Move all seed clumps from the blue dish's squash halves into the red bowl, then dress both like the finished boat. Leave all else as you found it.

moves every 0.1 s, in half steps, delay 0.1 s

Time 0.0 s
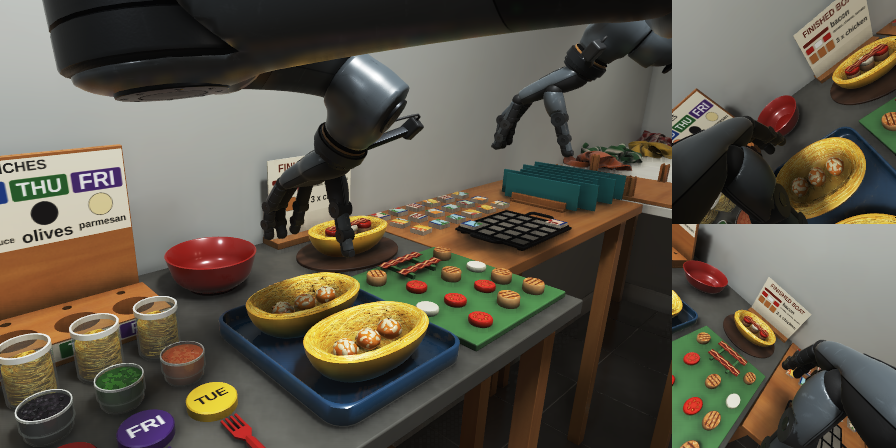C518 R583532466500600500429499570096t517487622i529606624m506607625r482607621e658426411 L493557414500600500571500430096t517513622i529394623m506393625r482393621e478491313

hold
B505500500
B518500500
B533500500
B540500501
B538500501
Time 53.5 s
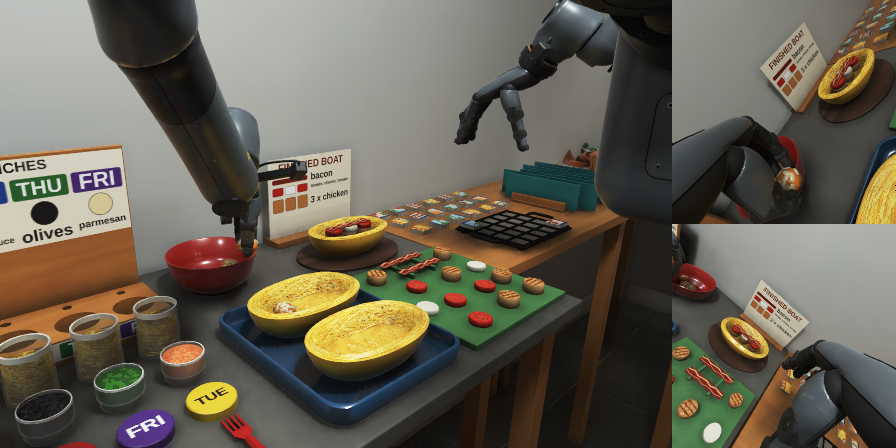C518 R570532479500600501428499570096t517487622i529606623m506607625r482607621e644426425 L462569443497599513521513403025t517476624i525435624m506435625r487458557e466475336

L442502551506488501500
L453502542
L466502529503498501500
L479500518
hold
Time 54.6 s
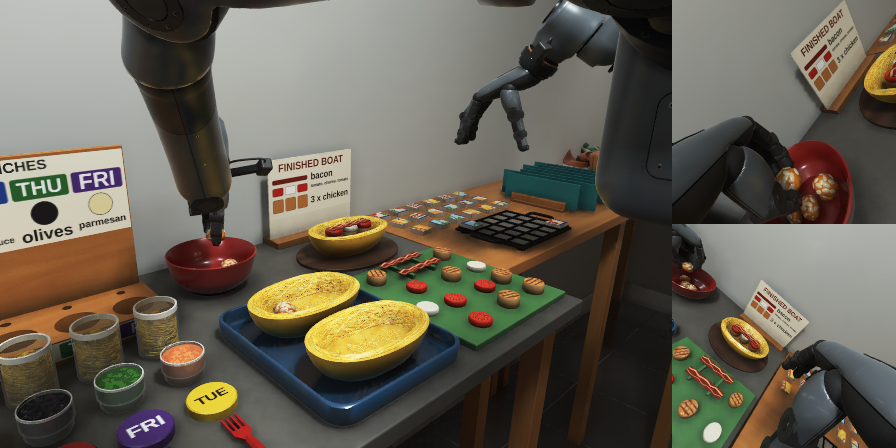C518 R570532479500600500428499570096t517487622i529606623m506607625r482607621e644426425 L448569455495599516528517405025t517476624i525435624m506435625r487458557e471482348

L499546498
L500542500
L500534500
L500522500
L502516499t500493499i500503500m500503499r500499500
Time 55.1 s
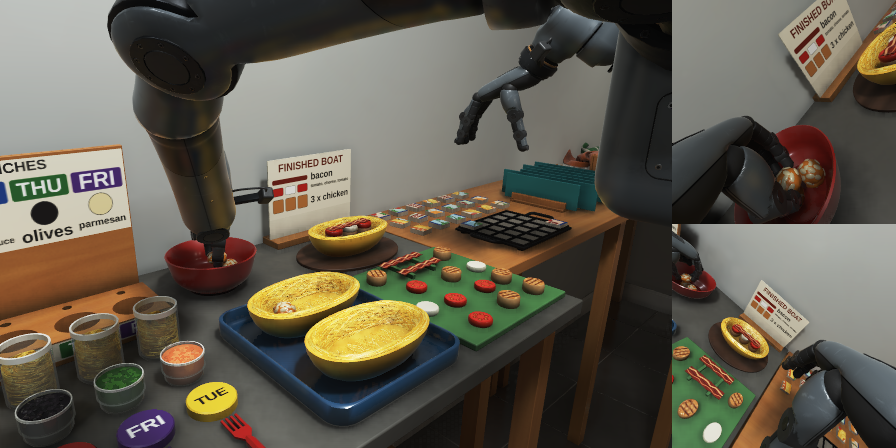C518 R570532479500600500428499570096t517487622i529606623m506607625r482607621e644426425 L448581455495599516529517406025t517476624i525435624m506435625r487458557e473492348

L500508500t500498500i500501500m500501500
Lt500501500i500499500m500499500r500501500
Lt500501500m500499500r500501500
Lt500502500i500498500m500498500
Lt500502500i500497500m500497500
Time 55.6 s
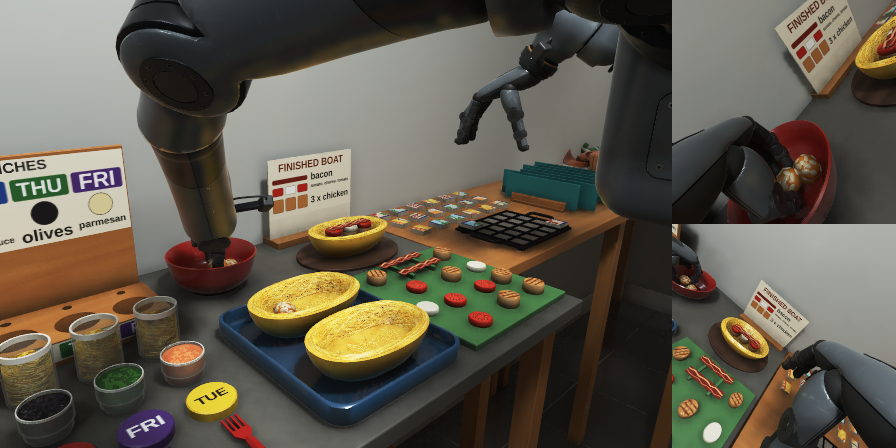C518 R570532479500600500428499570096t517487622i529606623m506607625r482607621e644426425 L448583455495599516529517406028t517478624i525434625m506433625r487458557e473495349

Lt500505500i501493500m500493500r500500502
Lt500503500r500501505
Lt500501500r500502506
Lr500501506
Lr500500505
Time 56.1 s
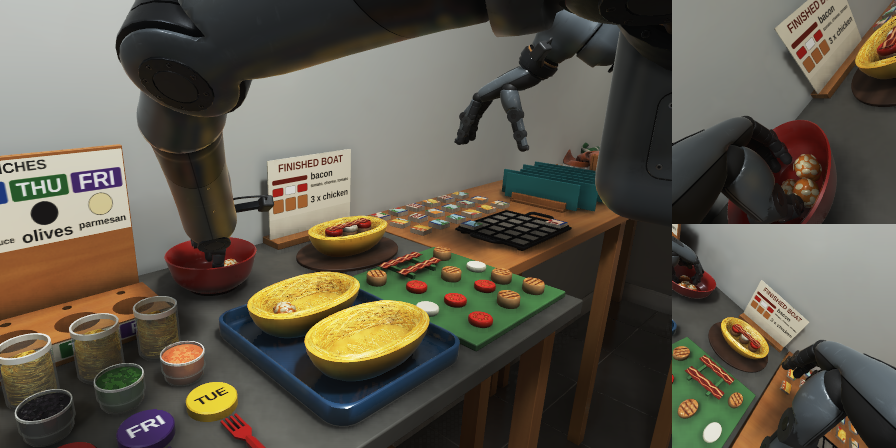C518 R570532479500600500428499570096t517487622i529606623m506607625r482607621e644426425 L448583455495599516529517406039t516482624i526427625m506426625r487460561e473495349

hold
hold
L500484500r500500501
L502466499
L509444492498504501500
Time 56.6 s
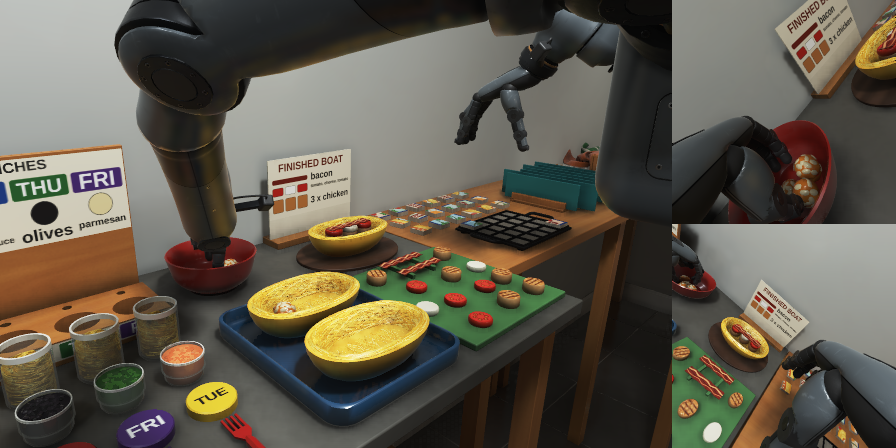C518 R570532479500600500428499570096t517487622i529606623m506607625r482607621e644426425 L448583455495599516529517406039t516481624i526426625m506426625r487460566e473494348

L519432481497510499500
L534444460496520500500
L548468441493528500500
L552488436493532500500
L548496441493534500500
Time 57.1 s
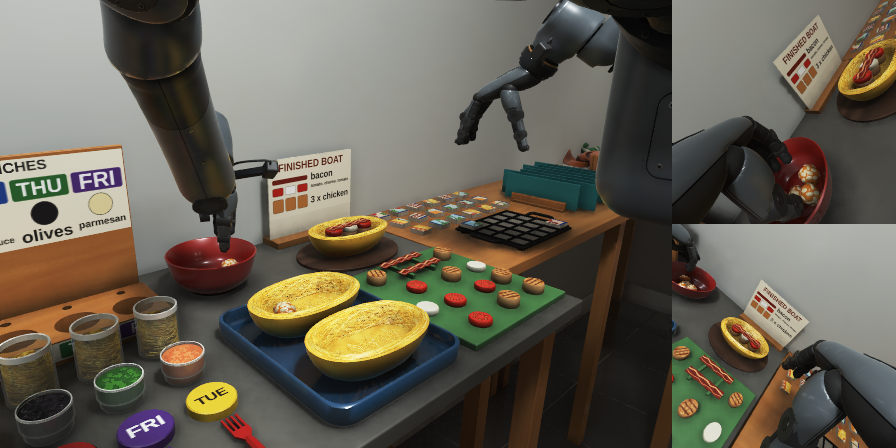C518 R570532479500600500428499570096t517487622i529606623m506607625r482607621e644426425 L455568447496599514516514402039t516481624i526426625m506426625r487460567e468477341

L546500445492536498500
L545502448492536498500
L547502447491534501500
L547500444491534501500
L550502437492532498500e499476479
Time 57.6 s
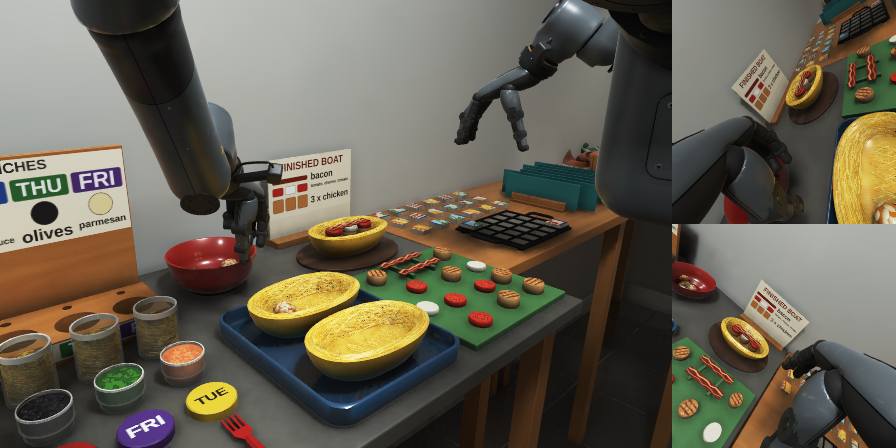C518 R570532479500600500428499570096t517487622i529606623m506607625r482607621e644426425 L468568431499600507483507402039t516481624i526426625m506426625r487460567e466468333

L552506436493530500500
L546516442494522499500
L536522456496514498500
L521526473497506499500
L510522489
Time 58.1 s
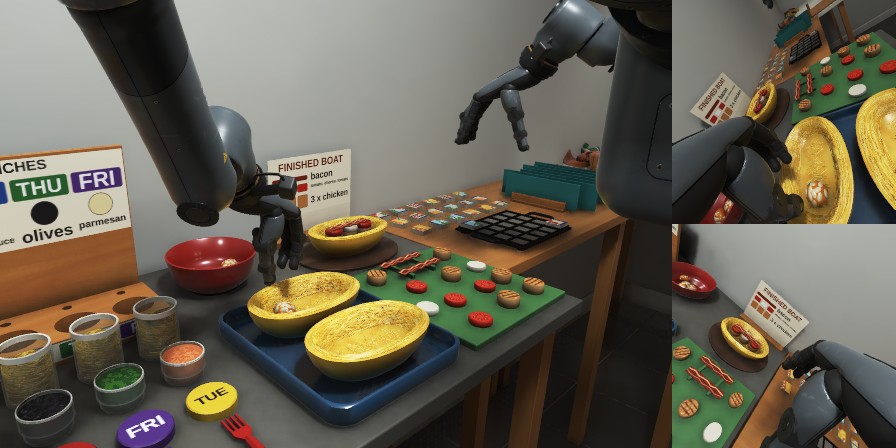C518 R570532479500600500428499570096t517487622i529606623m506607625r482607621e644426425 L481571416501600502461502408039t516481624i526426625m506426625r487460567e465465327

L505514497
L502504499
hold
hold
L498508501
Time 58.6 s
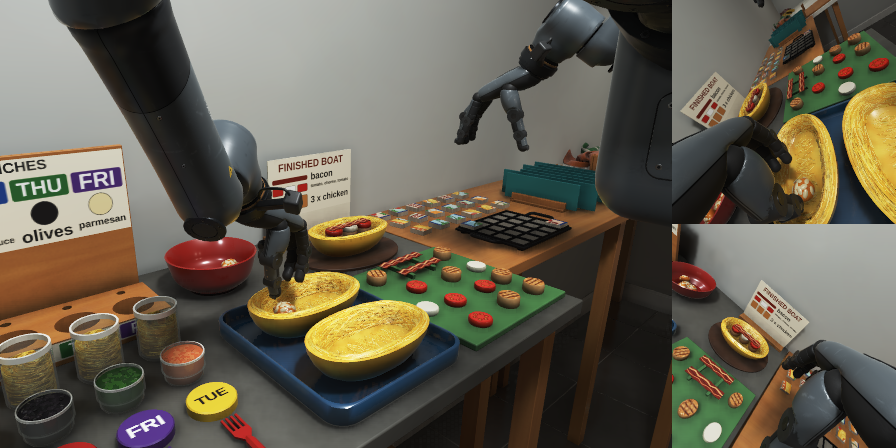C518 R570532479500600500428499570096t517487622i529606623m506607625r482607621e644426425 L482574414501600502461502408039t516481624i526426625m506426625r487460567e465467326

L498518501
L498528501
L497536499
L498532501
L502522506
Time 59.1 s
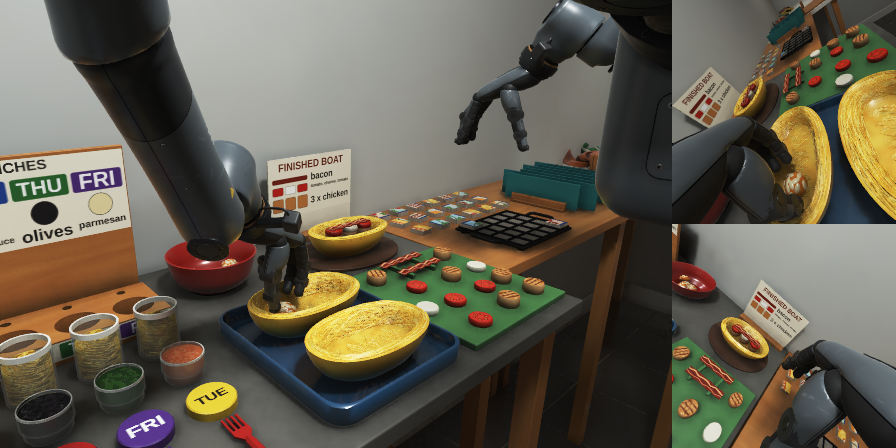C518 R570532479500600500428499570096t517487622i529606623m506607625r482607621e644426425 L482580414501600502461502408039t516481624i526426625m506426625r487460567e464472327

L508514512
L509508518
L506504513
L502504503
L498510497t501499500
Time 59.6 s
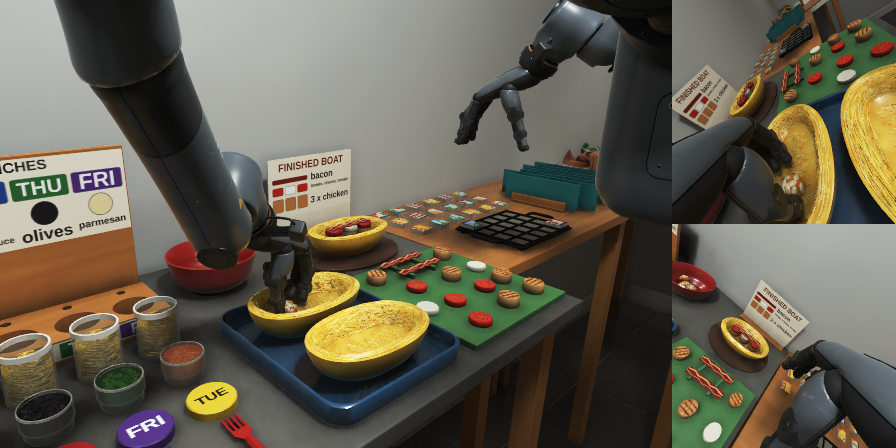C518 R570532479500600500428499570096t517487622i529606623m506607625r482607621e644426425 L483583417501600502461502408039t516481624i526426625m506426625r487460567e465476330

L496514493
L497510495
hold
Lt500497500i500503500m500504500
Lt500495500i500505500m500506500
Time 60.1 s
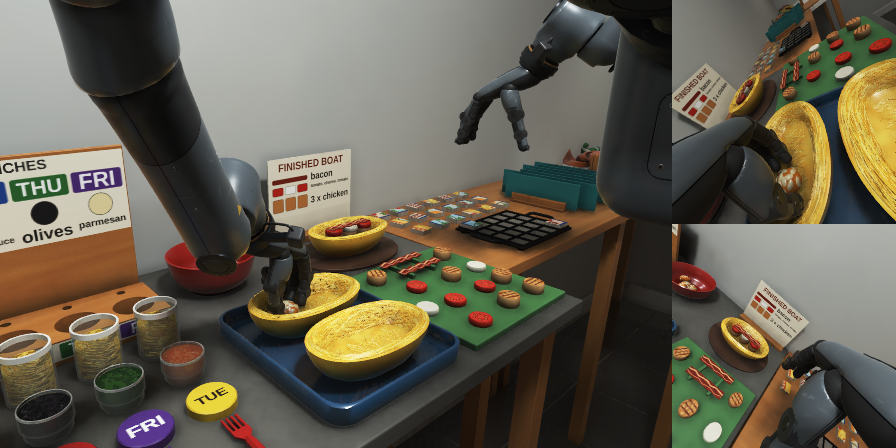C518 R570532479500600500428499570096t517487622i529606623m506607625r482607621e644426425 L482585417501600502461502408037t517480624i526426625m506426625r487460567e465477330

Li500505500m500506500
Lt500494500i499505500m500506500
Lt500494500i499505500m500506500
Lt500494500i499505500m500506500
Lt500497499i500501500m500502499
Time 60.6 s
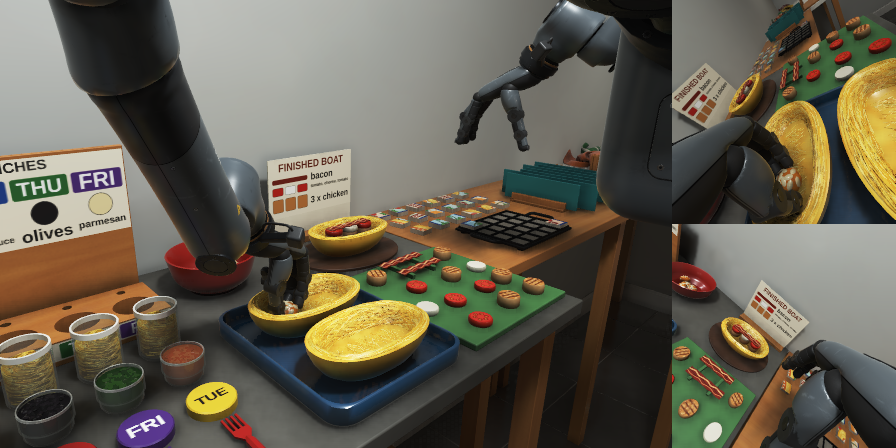C518 R570532479500600501428499570096t517487622i529606623m506607625r482607621e644426425 L482585416501600502461502408026t517477624i525434625m506435625r487460567e465477330

Lt500493498i500502499m500502498r500500499
Lt501488497i500503499m500503498r500500497
Lt501489498
Li500504499r500500497
Lm500504499r500500497
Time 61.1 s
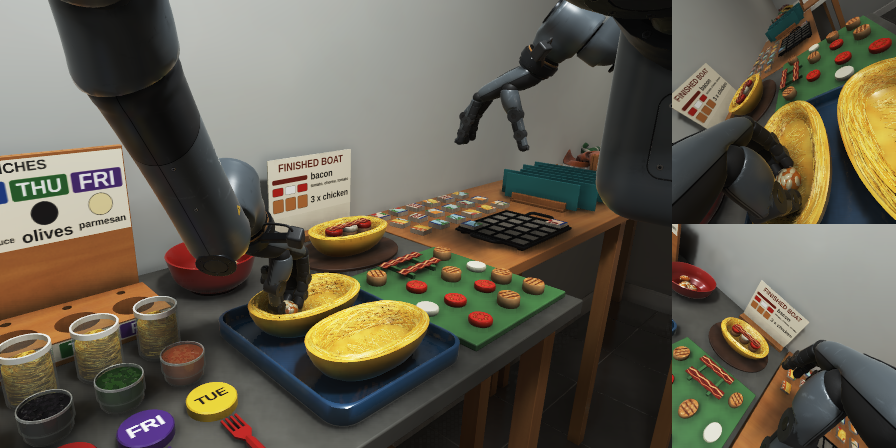C518 R570532479500600501428499570096t517487622i529606623m506607625r482607621e644426425 L482585416501600502461502408024t517475624i525434625m506436624r487460564e465477330

Lr500500497
Lr500500497
hold
L500502500r500499497
L500488500
L501470502
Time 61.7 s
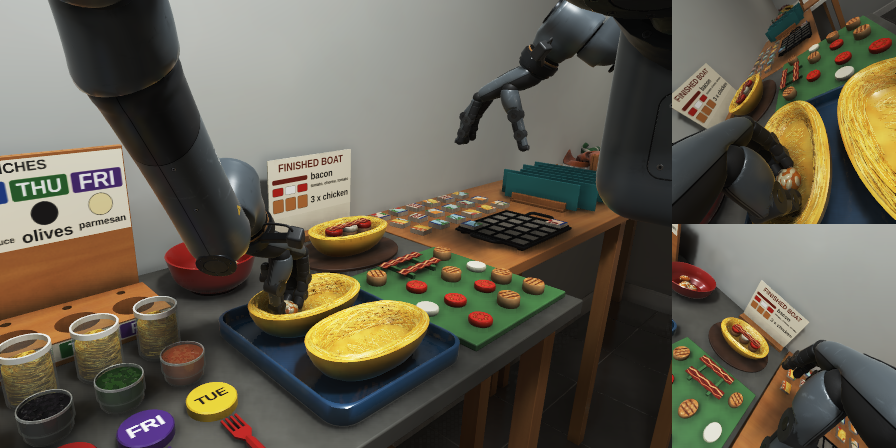C518 R570532479500600501428499570096t517487622i529606623m506607625r482607621e644426425 L482585417501600502461502408024t517475624i525434625m506436625r487459559e465477330

L499442506500498500500r500499498
L494424513502494499500
L477436534504482500500
L463460557506472498500
L458482565506468498500
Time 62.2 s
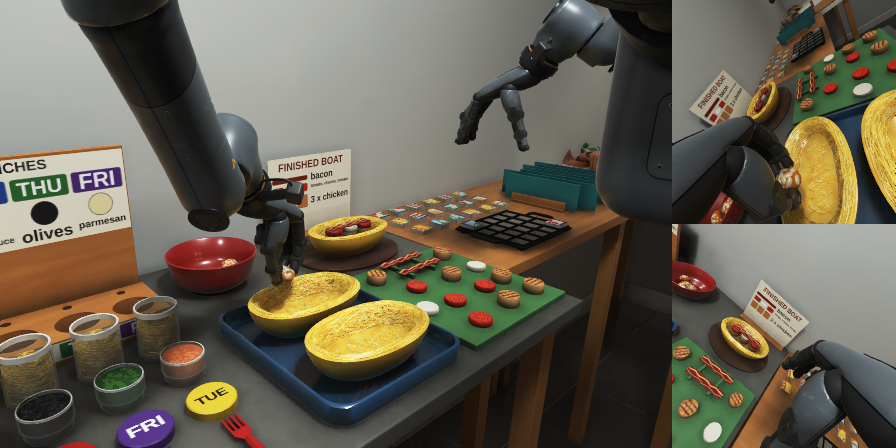C518 R570532479500600500428499570096t517487622i529606623m506607625r482607621e644426425 L480570421500600504467504406022t517474624i525435625m506436625r486458556e466466329

L459496562507468500500
L462502555507466500500
L463500554507466500500
L463500554508466502500
L461502558508466502500
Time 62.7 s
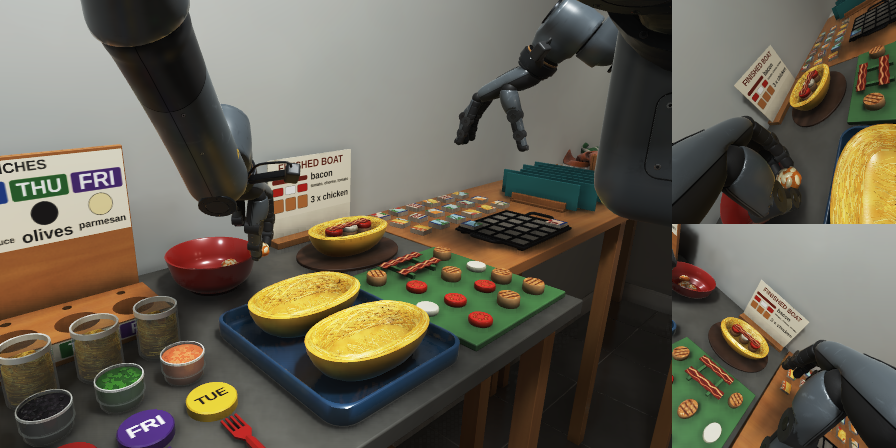C518 R570532479500600500428499570096t517487622i529606623m506607625r482607621e644426425 L469568437500600510498510400022t517474624i525435625m506436625r486458556e466472335

L459502562509466499500
L458502567507468500500
L459502562506476501500
L465500553504486502500
L477500538503494501500
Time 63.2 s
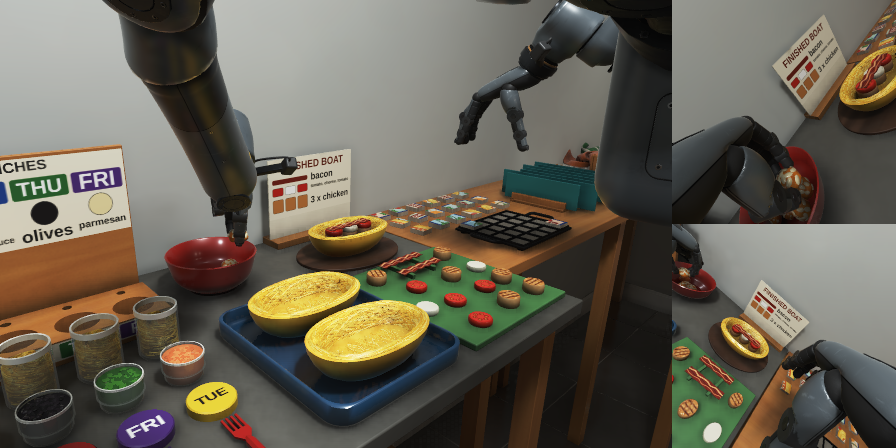C518 R570532479500600500428499570096t517487622i529606623m506607625r482607621e644426425 L457569454496599515526516405022t517474624i525435625m506436625r486458556e470480346

L485500524
L490500511t500494499r500499500
Lt500495499i500503499m500503498r500500501
Lr500500502
L502500499
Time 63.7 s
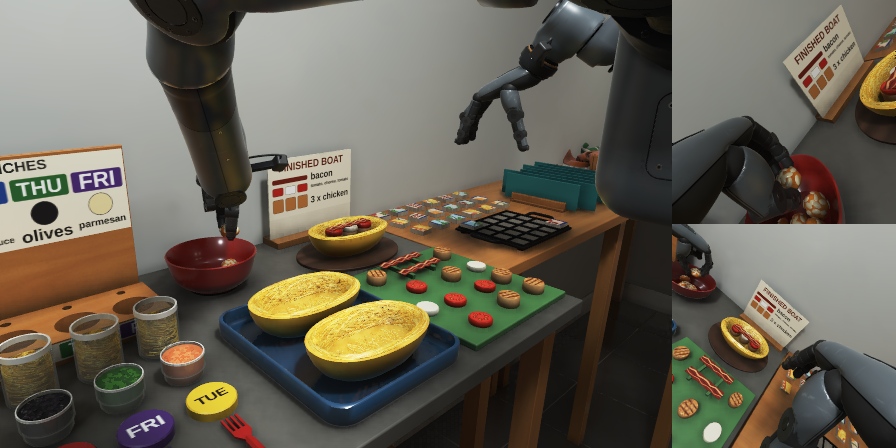C518 R570532479500600500428499570096t517487622i529606623m506607625r482607621e644426425 L453569461495599516528517406023t517474624i525435624m506436625r486457556e473482352

Lt500497499i500501500m500502500r500501502
Lt500498500
Lt500501501m500500501r500502508
Lt500499501i500503501m500503501
Lt500497501m500504501
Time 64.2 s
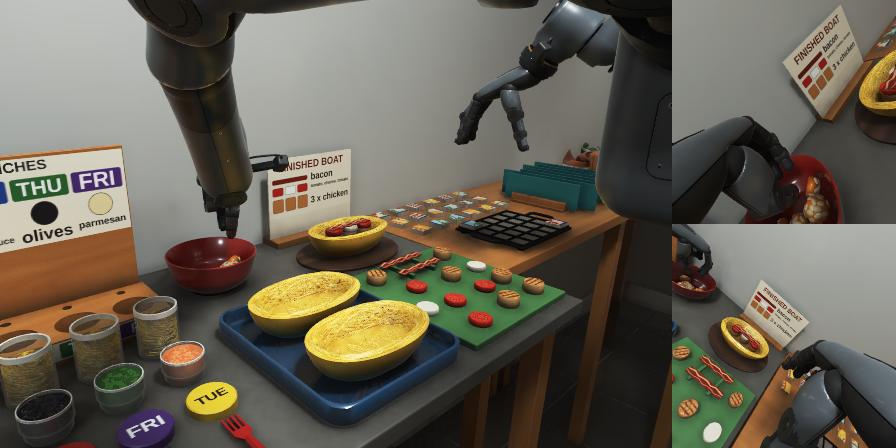C518 R570532479500600500428499570096t517487622i529606623m506607625r482607621e644426425 L454569460495599516528517406015t517469623i525437624m506438624r487459561e473482352

Lt500496500i500504500m500505500r500500502
Lt500495500i499506500m500506500
Lt500495500i499506500m500506500
Lt500495500i499506500m500505500
L500500500t500495500i500505500
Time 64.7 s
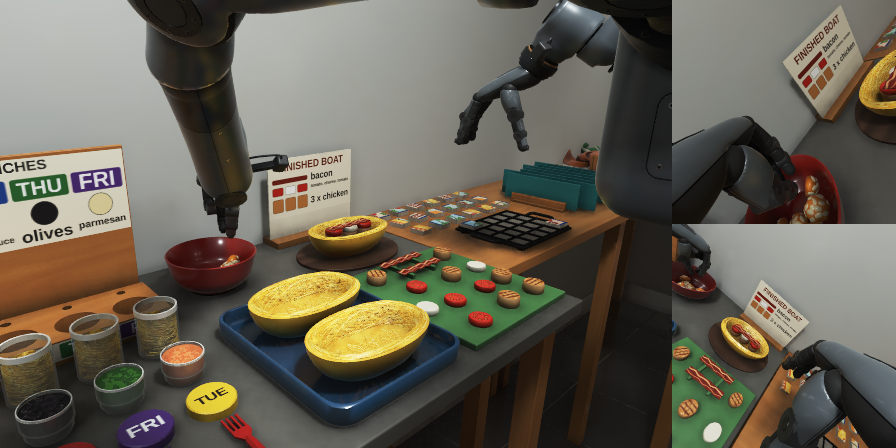C518 R570532479500600500428499570096t517487622i529606623m506607625r482607621e644426425 L453569460495599516528517406003t517464624i524444625m506446625r487460566e473482352

L500510500t500495500
L500514500t500497499i500503499m500502499
L500508500t500493498i500505498m500503498r500500498
L500502500r500500497
Lt500496499i500503499m500501500r500500497
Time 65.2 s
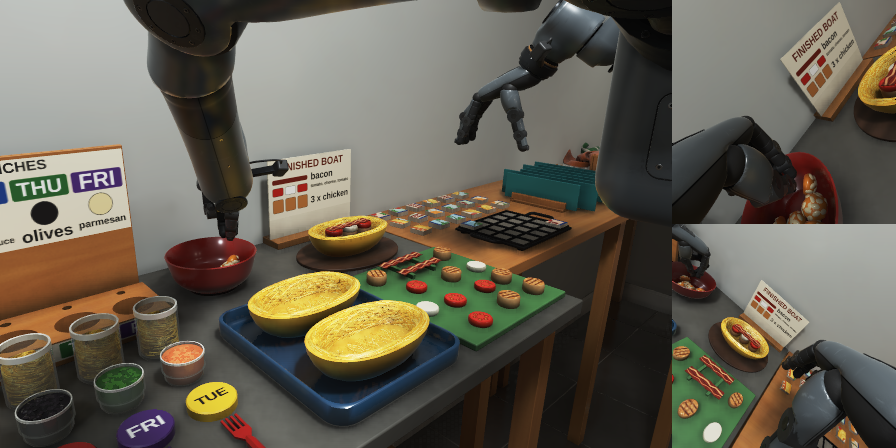C518 R570532479500600500428499570096t517487622i529606623m506607625r482607621e644426425 L453571461495599516528517406000t517460624i524448625m506450624r487460566e474484352

R500498500 L500498500t501497499m500501500r500500497
R500490500e500490500 L500488500r500499498e500490500
R500476500e500476500 L500474500e500474500
R502462499e499462498 L499462498e500462500
R501452497e498454494 L501452497e500454500
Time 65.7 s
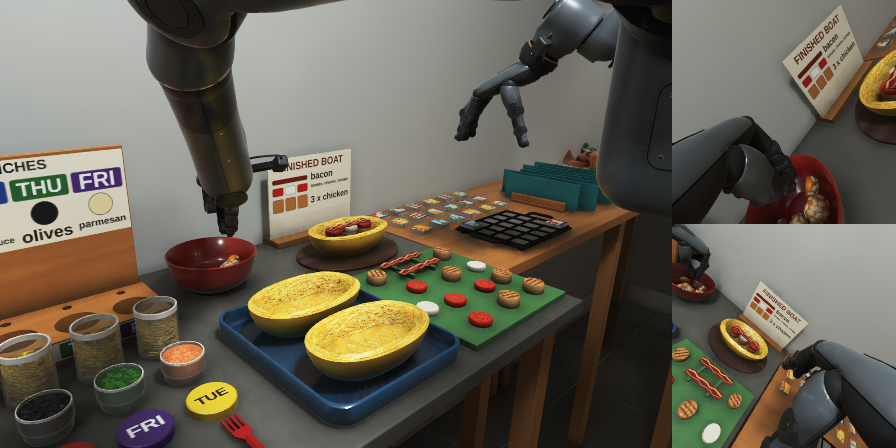C518 R570529479500600500428499570096t517487622i529606623m506607625r482607621e644423425 L453568461495599516528517406000t517459624i524448625m506450624r487459562e473481352

R499448498e497452492 L502448499e500450500
R500456500e498456497 L500456500e500456500
R500460500e500460500 L500462500r500500499e500460500
R500460500e500460500 L500460500e500460500
R500460500e501460502 L500460500e500460500
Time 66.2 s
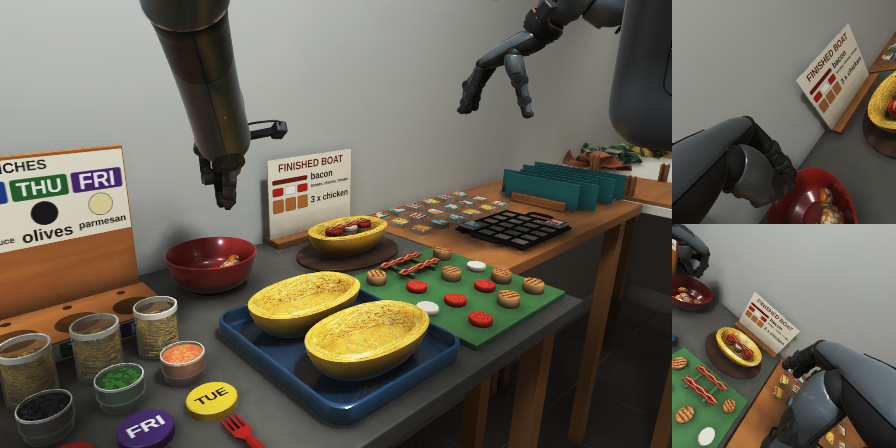C518 R570517479500600501428499570096t517487622i529606623m506607625r482607621e644411423 L453556460495599516528517406000t517459624i524448625m506450624r487459562e473469352

R502460499e501460502 L500460500e501460502
R502460499e501460502 L500460500e501460502
R500458500e500458500 L500456500e500458500
R500464500e500462504 L500462500e500462500
R500476500e506472513 L500476500e501474502
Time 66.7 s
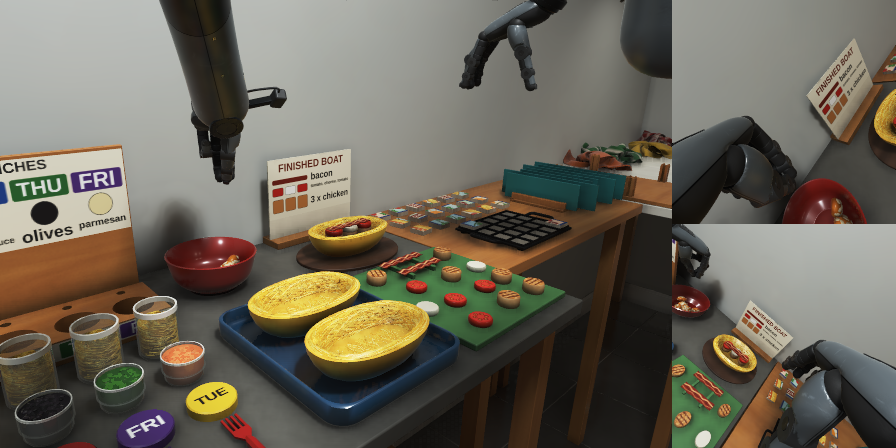C518 R570505479500600500428499570096t517487622i529606623m506607625r482607621e644399423 L453544460495599516528517406000t517459624i524448625m506450624r487459561e473457352

R500490500 L502492499
hold
L500500500
hold
hold
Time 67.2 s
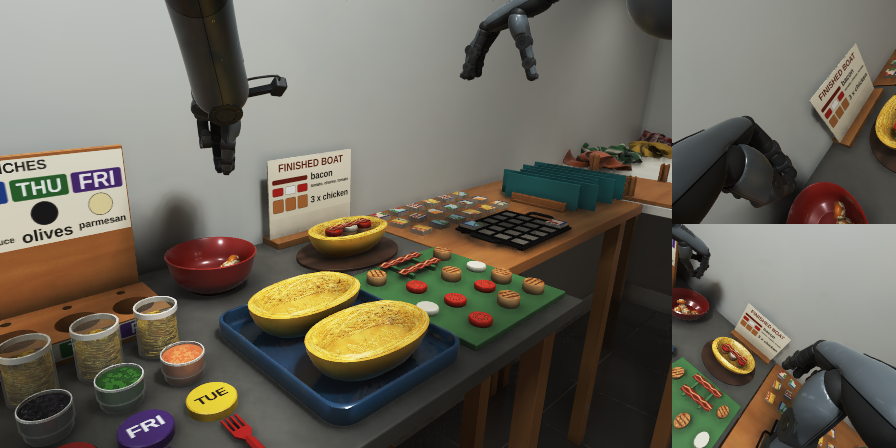C518 R570502479500600500428499570096t517487622i529606623m506607625r482607621e644396425 L454541461495599516528517406000t517459623i524448625m506450624r487459561e474454352

hold
Rm500493500r500499500
Rm500467495r502480501
Rm500445474r504449488
Ri500499500m500449458r505438458
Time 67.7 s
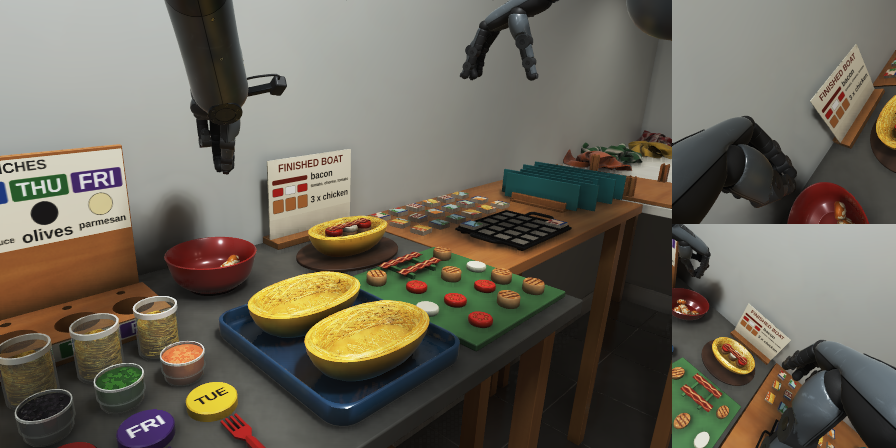C518 R570502479500600500428499570096t517487622i529606623m506595624r483601622e644396425 L453541460495599516528517406000t517459623i524448625m506450624r487459561e474454352

Rm500472462r503459448
Rm500491479r500486461
Rm500497492
Rm500500495r500500495
Rm500501496 L501500497i500502499m500500499
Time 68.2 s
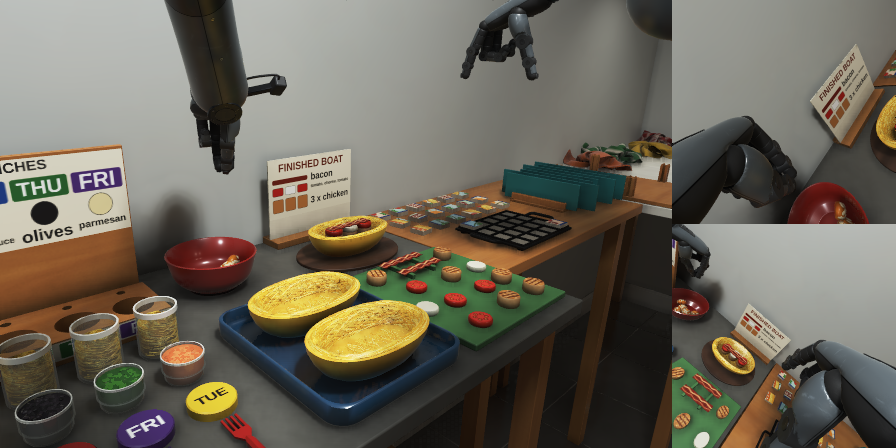C518 R570502479500600500428499570071t517487622i529605624m506543579r487541569e644396425 L453541460495599516528517406000t517459623i524448625m506450624r487459561e474454352

Rm500501497 L504500491t500507501i501492502m500490502r500500502
L510500479t500525502i503473503m500477503r500501504
L520500464t500536500i503464500m500461500r500501505
L529500448t500532499m500470499
L538500429i502483497m500481498r500500502
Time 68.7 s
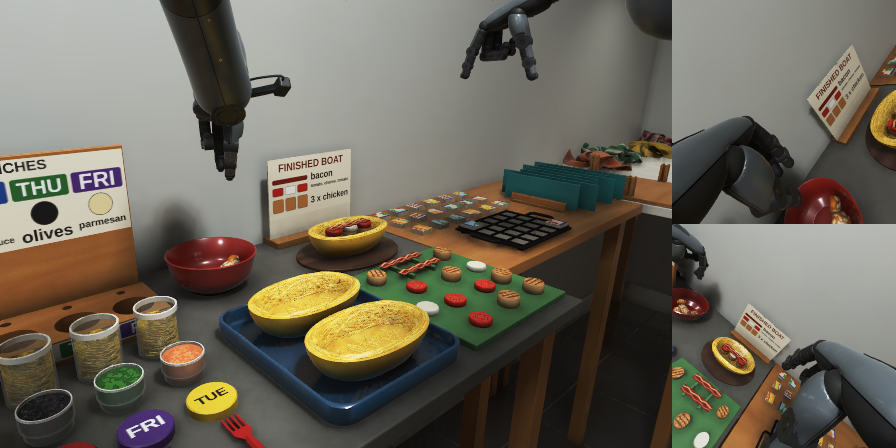C518 R570502479500600500428499570071t517487622i529605624m506544575r487541567e644396425 L456541456495599516528517406038t517480625i526424628m506427627r487460565e471454347

L542498417t500508499m500493499
L539496409
L531494404e482484419
L518490401e487478416
L505486400
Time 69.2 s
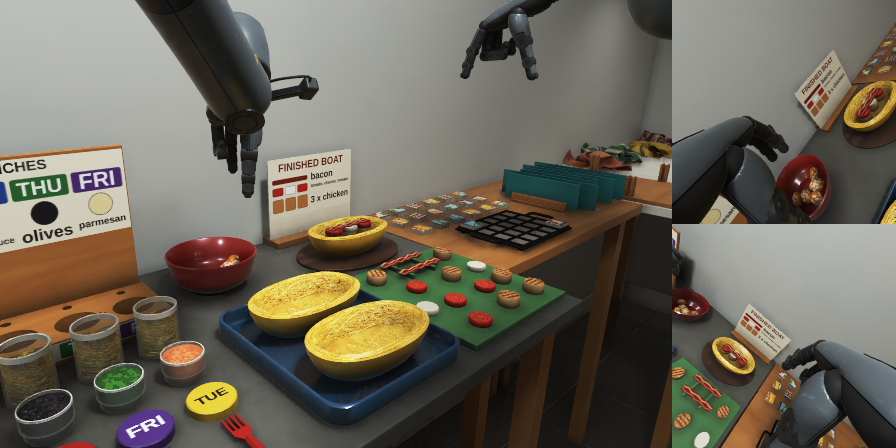C518 R570502479500600500428499570071t517487622i529605624m506544575r487541567e644396425 L466540433495598517529518406075t517499624i528408625m506408625r487460566e464453324

L490484399
L478480402
L469478403
L464476407
L464476409
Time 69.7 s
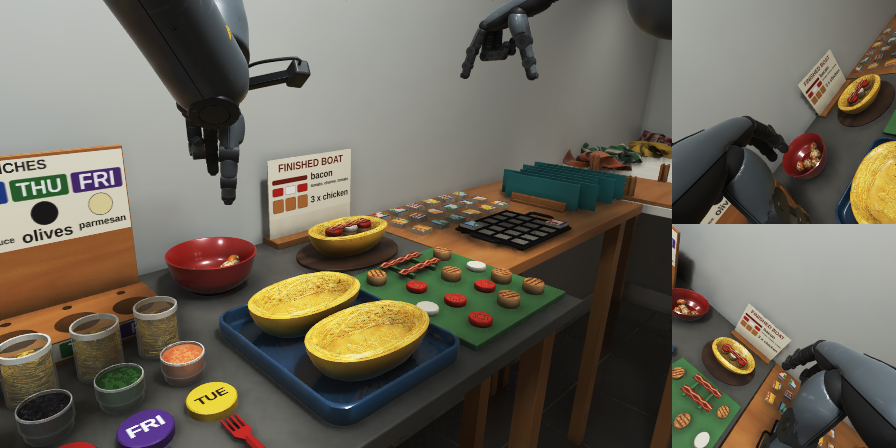C518 R570502479500600500428499570071t517487622i529605624m506544575r487541567e644396425 L463534407495598517529518406075t517499624i528407625m506408625r487460566e465446298

L462476408
L464476407498500501500
L465476408
L465476411
L468478416
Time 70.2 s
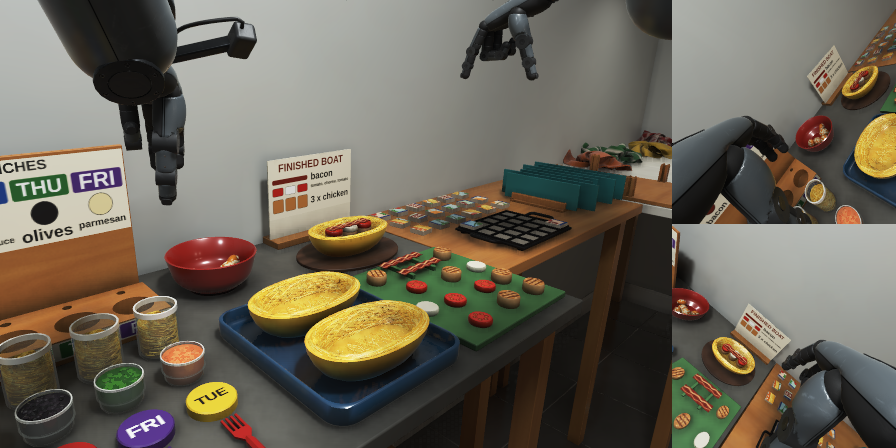C518 R570502479500600500428499570071t517487622i529605624m506544575r487541567e644396425 L453527381495598516529517406075t517499624i528407625m506408625r487460566e476437276

L472482430
L479488445
L484492460
L489496476
L494500487
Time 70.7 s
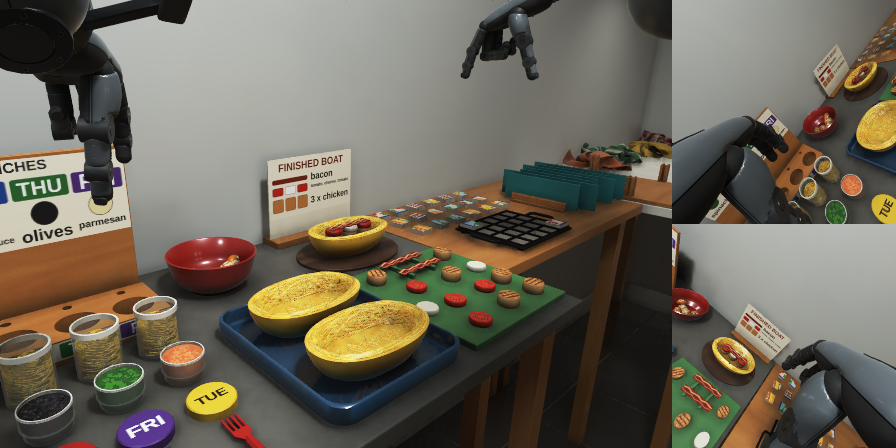C518 R570502479500600500428499570071t517487622i529605624m506544575r487541567e644396425 L447522364495598517528518406075t517499624i528407625m506408625r487460566e486431265

hold
hold
hold
hold
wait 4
R500500504503500501500
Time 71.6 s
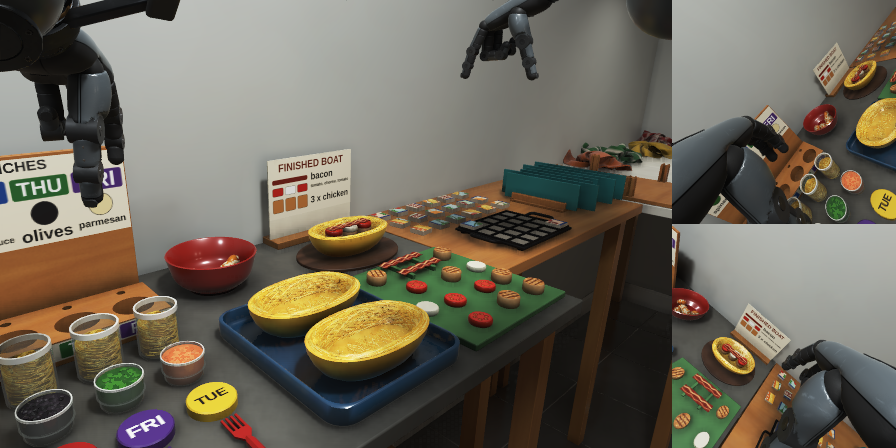C518 R570502479500600500428499570071t517487622i529605624m506544575r487541567e644396425 L446522362495599516529517406075t517499624i528407625m506408625r487460566e487431264

R502500511506502501500
R505500518508502502500
R505502523514502503500
R504506526517502504500
R501510528519504504500e545550526
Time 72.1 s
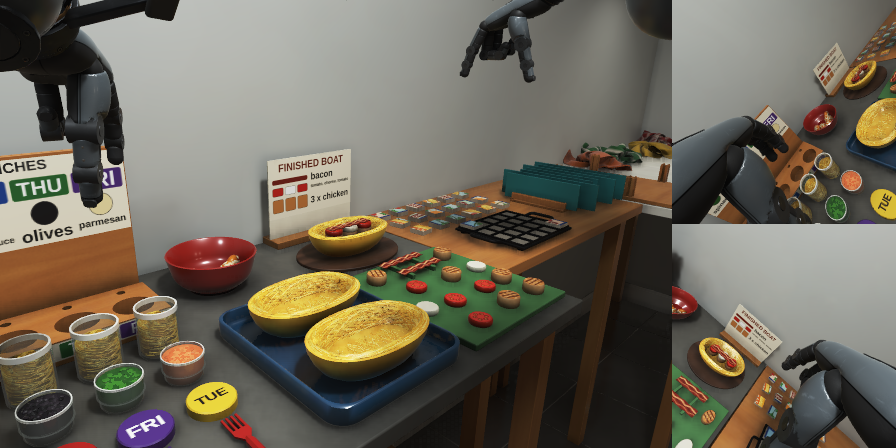C518 R570502483498600509430492571071t517487622i529605624m506544575r487541567e649399427 L446522362495599516529517406075t517499624i528407625m506408625r487460566e487431264

R497512528521504503500e545562530
R489514524523502502500e540570536
R480518520524502504500e533578541 L500500500
R468520513522504505500e522586545
R459528507517506508500e511594550
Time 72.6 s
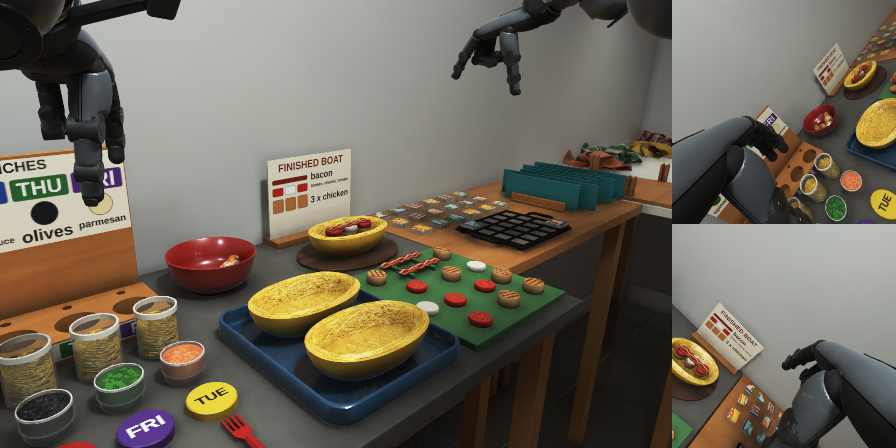C518 R567506491494596529433475569071t517487622i529605624m506544575r487541567e660417436 L446522362495599516529517406075t517499624i528407625m506408625r487460566e486431264

R451540501505510511500
R442558492488516515500
R437576483476520515500e462592555
R427582468471516511500e443582553
R419580455472512508500e430572550
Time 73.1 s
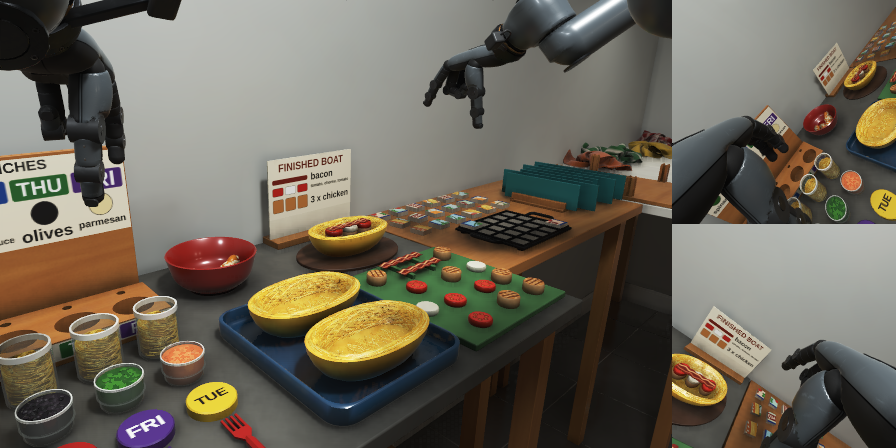C518 R552522488487596523445474580071t517487622i529605624m506544575r487541567e656443450 L446522362495599516529517406075t517499624i528407625m506408625r487460566e486431264

R418578443473508503500e421564543
R421570436479504497500e413550539
R429562434485500495500e411538531
R436552437488498493500e412528523
R446544442492498491500e416518518
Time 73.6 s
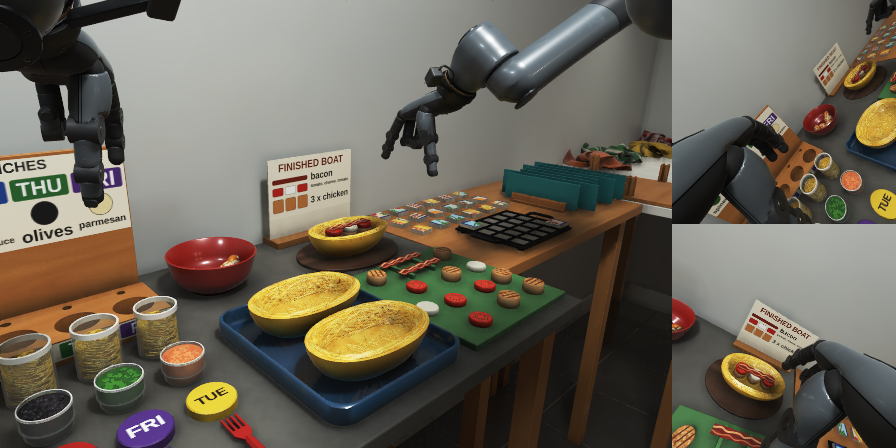C518 R531542471489599503449491586071t517487622i529605624m506544575r487541567e633459462 L446522362495599516529517406075t517499624i528407625m506408625r487460566e487431264

R456536450496496490500e422510512
R465528456500496493500e435508506
R473520465503496493500e443500503
R481516474503498493500e453500501
R488510484501498494500e471502499
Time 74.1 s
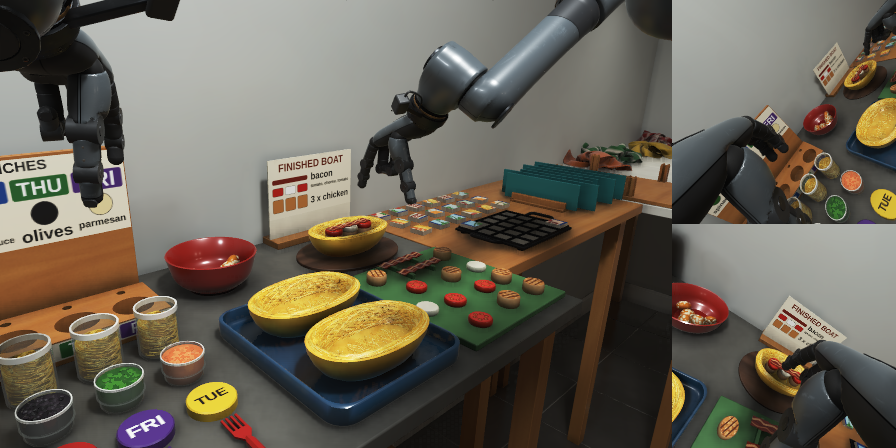C518 R521550459497600502446496584071t517487622i529605624m506544575r487541567e613461464 L446522362495599516529517406075t517499624i528407625m506408625r487460566e487431264

R495504492e486500500
hold
R500500500
hold
hold
R500510500t500504501i499491501
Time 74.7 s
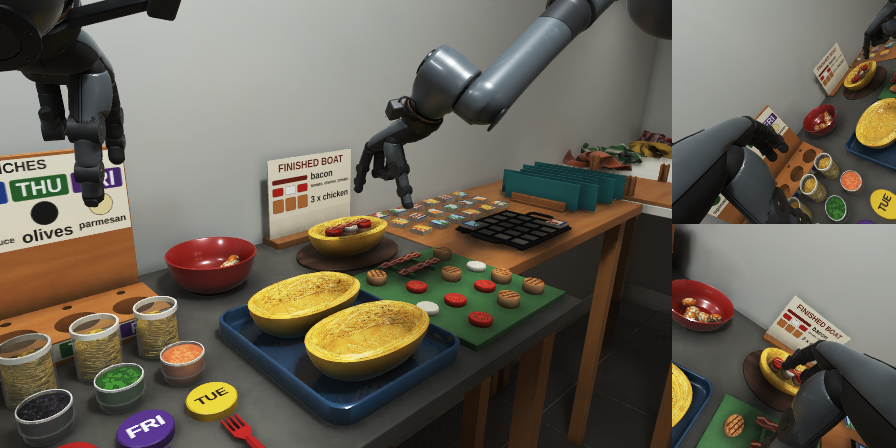C518 R519551457499600502446497584071t517487622i529605624m506544575r487541567e609462464 L446522362495599516529517406075t517499624i528407625m506408625r487460566e487431264

R500526500t500509502i499486502
R500550500t500510501i499485501
R500568500t500512500i499487500
R500576500t500512500i499489500e483544487
R502576499t500512500i499490500e481542486
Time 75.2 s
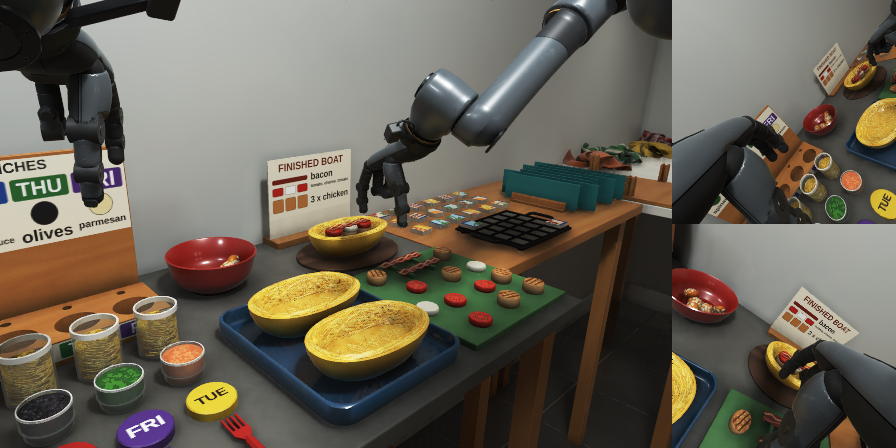C518 R519561457499600502446497584051t517499624i527588625m506544575r487541567e607468463 L446522362495599516529517406075t517499624i528407625m506408625r487460566e487431264

R502566499t500513500i500495500e487538487
R500552500t500505500i500496500e490532488
R500536500t500503500e492522491
R502524499t500502500e498514494
Re498508497
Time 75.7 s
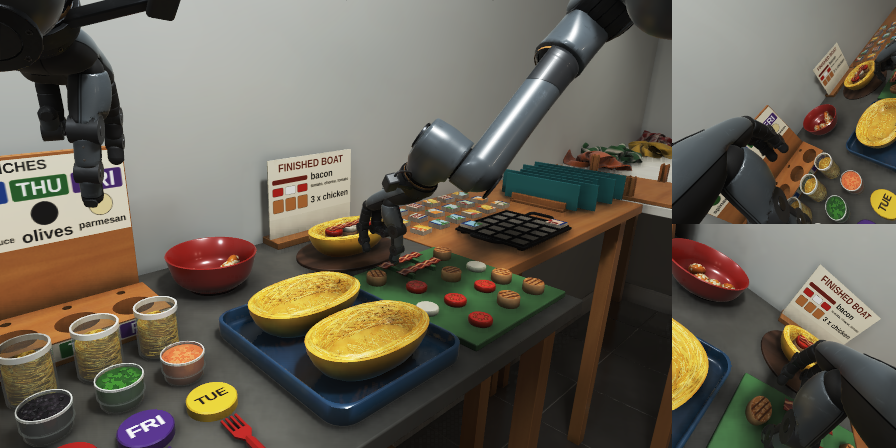C518 R519577457499600502446497584032t517512624i526578625m506544575r487541567e603477459 L446522362495599516529517406075t517499624i528407625m506408625r487460566e487431264

R500502500i500497500
Rt500506500i499492499m500500498r500500498
Rt500501500i500501500m500499500r500499500
R500502500m500500501
R497512502m500500501r500500501
